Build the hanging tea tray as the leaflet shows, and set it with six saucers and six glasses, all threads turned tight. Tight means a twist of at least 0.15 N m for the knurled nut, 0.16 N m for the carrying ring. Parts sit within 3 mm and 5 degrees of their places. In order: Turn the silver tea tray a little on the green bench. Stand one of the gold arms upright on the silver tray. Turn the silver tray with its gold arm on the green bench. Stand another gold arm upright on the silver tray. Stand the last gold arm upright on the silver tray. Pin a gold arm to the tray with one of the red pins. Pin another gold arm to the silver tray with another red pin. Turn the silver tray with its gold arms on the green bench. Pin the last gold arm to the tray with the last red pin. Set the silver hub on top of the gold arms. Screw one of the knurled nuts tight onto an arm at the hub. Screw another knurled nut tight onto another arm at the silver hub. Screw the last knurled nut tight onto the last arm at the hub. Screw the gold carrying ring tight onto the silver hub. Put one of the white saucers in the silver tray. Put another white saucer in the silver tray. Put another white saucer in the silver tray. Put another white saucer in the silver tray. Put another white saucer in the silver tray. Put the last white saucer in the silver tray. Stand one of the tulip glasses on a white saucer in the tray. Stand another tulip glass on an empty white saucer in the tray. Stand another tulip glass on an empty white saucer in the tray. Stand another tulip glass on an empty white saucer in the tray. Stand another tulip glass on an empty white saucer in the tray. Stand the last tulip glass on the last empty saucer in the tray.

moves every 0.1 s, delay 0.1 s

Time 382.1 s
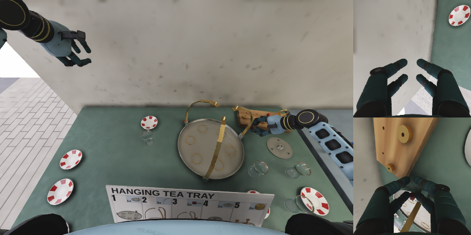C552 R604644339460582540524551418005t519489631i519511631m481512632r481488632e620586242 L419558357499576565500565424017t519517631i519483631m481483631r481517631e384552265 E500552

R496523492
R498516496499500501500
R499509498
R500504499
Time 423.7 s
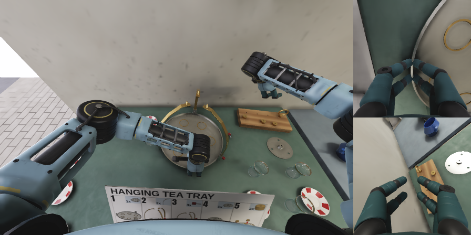C552 R612598360577563514469556423020t519482631i519518631m481518631r481482631e605556284 L521654291500600500502500600000t519507630i519494631m481494630r481508631e449572295 E500552

R482484490527538512500
R481484490526538511500e488498510
R482484490525539509500e489494508
R481485490524540508500e489485509
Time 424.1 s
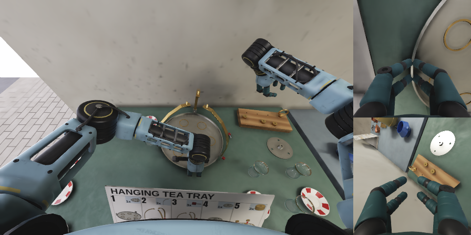C552 R606594356570572503432567469020t519482631i519518631m481518631r481482631e602557286 L521655291500600500502500600000t519507630i519494631m481494630r481508631e449572295 E500552

R481486490524541507500e489478508 Le500500500
R480486490523542506500e488474508
R480487490522543505500e488473506
R481489489521543504500e489477505
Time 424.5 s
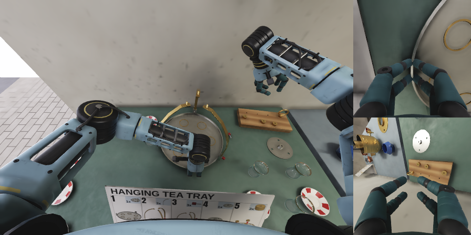C552 R600590353562578492425562521020t519482631i519518631m481518631r481482631e599551288 L521655291500600500502500600000t519507630i519494631m481494630r481508631e449572295 E500552

R481492489521544503500e489479505
R481495489520544502500e490484504
R481499489519545501500e491488503
R481502489517545500500e490493505
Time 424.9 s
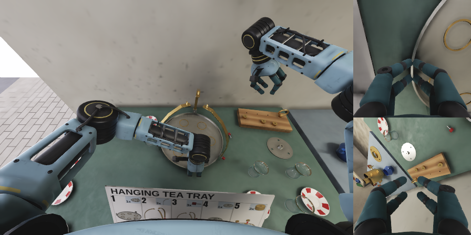C552 R594587350553583483445550567020t519482631i519518631m481518631r481482631e596544289 L521655291500600500502500600000t519507630i519494631m481494630r481508631e449572295 E500552

R481506489516546499500e492496503
R481510489515546498500e492495503
R482515488514546497500e493494503
R483519488513546496500e493493503
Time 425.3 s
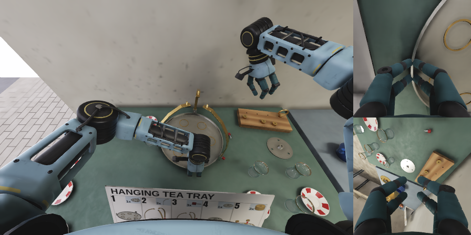C552 R587590346543586473487535593020t519482631i519518631m481518631r481482631e594542290 L521655291500600500502500600000t519507630i519494631m481494630r481508631e449572295 E500552

R483525488512547495500e495501503
R483530488511547495500e497508504
R484537488509547494500e498514503
R485543487508547493500
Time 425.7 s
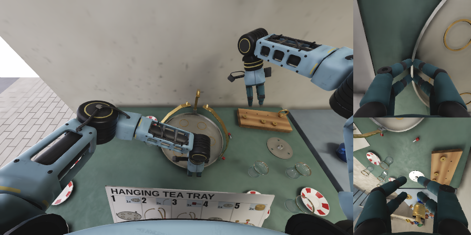C552 R583597343533588466532523592020t519482631i519518631m481518631r481482631e593541291 L521655291500600500502500600000t519507630i519494631m481494630r481508631e450572295 E500552

R486550487506547492500
R487555486505546491500
R488561487504545491500
R490565487503542491500
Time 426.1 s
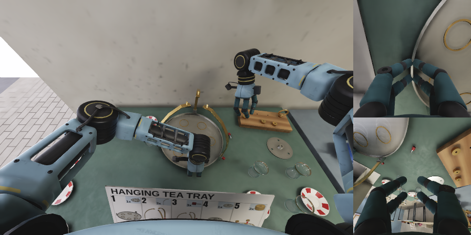C552 R577616339519588458580511560020t519482631i519518631m481518631r481482631e593548292 L521655291500600500502500600000t519507630i519494631m481494630r481508631e450572295 E500552

R491565489503536492500 Lt500477487i500538469m500532476
R493562490502528493500
R495553493502519495500
R497542495501512497500
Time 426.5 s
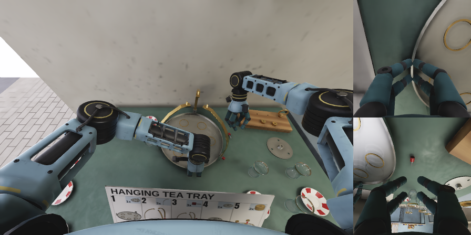C552 R575637336510588453597502524020t519482631i519518631m481518631r481482631e591559292 L521655291500600500502500600000t519507630i519494631m481494630r481508631e449572295 E500552

R499529497
R499518498
R499509498
R499504498
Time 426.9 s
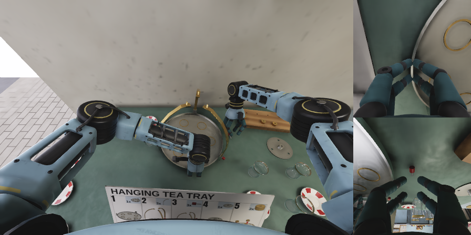C552 R574647335508588453599500517020t519482631i519518631m481518631r481482631e588566293 L521655291500600500502500600000t519507630i519494631m481494630r481508631e450572295 E500552

hold
hold
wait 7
R498498498
hold
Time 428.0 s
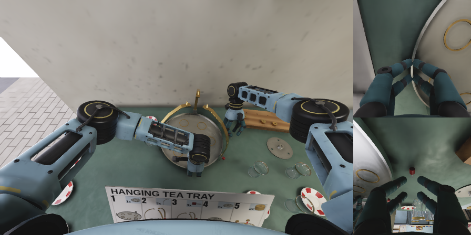C552 R574647335508588453599500517020t519482631i519518631m481518631r481482631e587567293 L521655291500600500502500600000t519507630i519494631m481494630r481508631e450572295 E500552

hold
hold
R500502499
R500505498
R500509498
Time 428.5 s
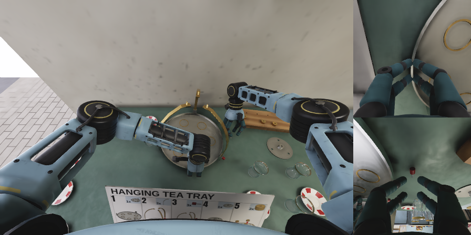C552 R574648335508588453599500517020t519482631i519518631m481518631r481482631e587567293 L521655291500600500502500600000t519507630i519494631m481494630r481508631e450572295 E500552

R499512498
R500512498501499500500
R499510498
R499506498
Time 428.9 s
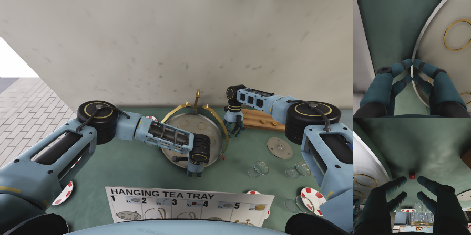C552 R574652335508588454598500518020t519482631i519518631m481518631r481482631e586569293 L521655291500600500502500600000t519507630i519494631m481494630r481508631e450572295 E500552

hold
R499500499500500500500
hold
hold
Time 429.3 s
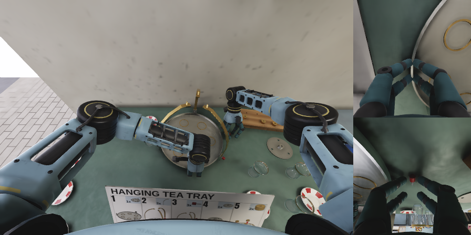C552 R574653335508588454598500518020t519482631i519518631m481518631r481482631e585570293 L521655291500600500502500600000t519507630i519494631m481494630r481508631e450572295 E500552

R500499498
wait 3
R499500498
R499501498
hold
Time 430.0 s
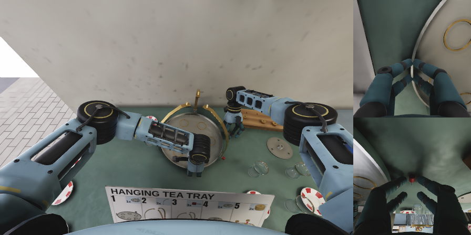C552 R574653335508588454598500518020t519482631i519518631m481518631r481482631e585570293 L521655291500600500502500600000t519507630i519494631m481494630r481508631e450572295 E500552

R499501499
R499501499
R499499498
hold
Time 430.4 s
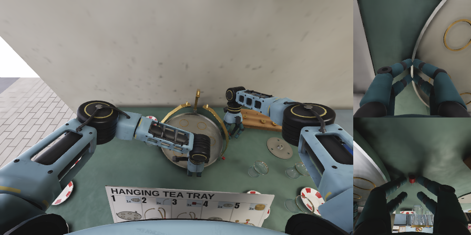C552 R575654335508588454598500518019t519482631i519518631m481518631r481482631e585571293 L521655291500600500502500600000t519507630i519494631m481494630r481508631e450572295 E500552

Li500538468
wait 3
Rt500501500i500501500m500503500r500497500
Rt500511499i500494500m500507500r500493500
R499499499i500492500
